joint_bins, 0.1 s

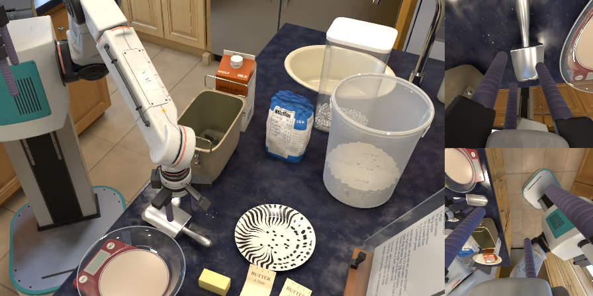R joints 142 11 89 74 83 143 -164, 431 57 421, 0 0 -100, 0 -100 0, 116. L joints 147 3 -14 90 23 -78 -132, 595 376 86, -16 4 -99, 64 -76 -13, 59. Torso joints 672. Camera 1307 256 963, -69 22 -69, 30 95 0

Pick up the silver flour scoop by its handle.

128 128 128 128 128 128 128 255 120 131 129 116 128 123 129 117 128
